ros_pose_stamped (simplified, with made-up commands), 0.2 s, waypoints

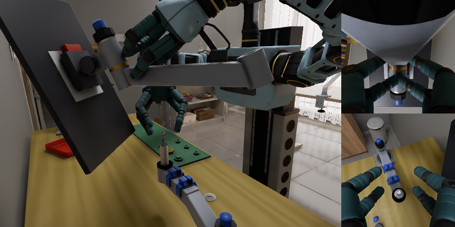R 575 236 1018, 26 68 -69, 94 -35 0, 48, tips 19 -32 131, 19 32 131, -19 32 131, -19 -32 131. L 656 300 1163, 58 -55 -60, 69 72 1, 25, tips 19 20 129, 19 -21 131, -19 -5 124, -19 5 124. Base. Camera 794 665 1180, -47 -84 -27, -87 49 -4
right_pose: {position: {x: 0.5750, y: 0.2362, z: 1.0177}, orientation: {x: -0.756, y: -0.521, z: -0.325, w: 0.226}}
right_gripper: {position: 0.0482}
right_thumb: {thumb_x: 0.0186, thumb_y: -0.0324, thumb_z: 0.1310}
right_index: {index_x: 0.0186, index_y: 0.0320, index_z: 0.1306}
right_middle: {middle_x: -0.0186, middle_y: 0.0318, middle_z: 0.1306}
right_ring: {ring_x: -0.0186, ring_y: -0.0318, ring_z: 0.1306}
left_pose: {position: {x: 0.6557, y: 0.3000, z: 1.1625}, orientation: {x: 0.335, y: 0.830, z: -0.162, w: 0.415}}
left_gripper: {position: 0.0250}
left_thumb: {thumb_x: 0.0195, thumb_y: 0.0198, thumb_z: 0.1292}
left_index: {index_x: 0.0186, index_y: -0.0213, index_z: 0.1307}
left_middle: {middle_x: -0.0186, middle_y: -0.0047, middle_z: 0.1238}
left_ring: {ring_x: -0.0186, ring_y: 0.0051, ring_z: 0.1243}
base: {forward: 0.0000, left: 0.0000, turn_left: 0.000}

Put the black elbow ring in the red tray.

right_pose: {position: {x: 0.5744, y: 0.2356, z: 1.0189}, orientation: {x: -0.753, y: -0.525, z: -0.326, w: 0.226}}
right_gripper: {position: 0.0485}
right_thumb: {thumb_x: 0.0186, thumb_y: -0.0325, thumb_z: 0.1303}
right_index: {index_x: 0.0186, index_y: 0.0323, index_z: 0.1307}
right_middle: {middle_x: -0.0186, middle_y: 0.0321, middle_z: 0.1307}
right_ring: {ring_x: -0.0186, ring_y: -0.0321, ring_z: 0.1307}
left_pose: {position: {x: 0.6514, y: 0.3018, z: 1.1687}, orientation: {x: 0.322, y: 0.793, z: -0.187, w: 0.482}}
left_gripper: {position: 0.0101}
left_thumb: {thumb_x: 0.0186, thumb_y: -0.0078, thumb_z: 0.1152}
left_index: {index_x: 0.0186, index_y: 0.0213, index_z: 0.1030}
left_middle: {middle_x: -0.0186, middle_y: 0.0177, middle_z: 0.1083}
left_ring: {ring_x: -0.0186, ring_y: -0.0188, ring_z: 0.1072}
base: {forward: -0.0003, left: 0.0001, turn_left: 0.000}
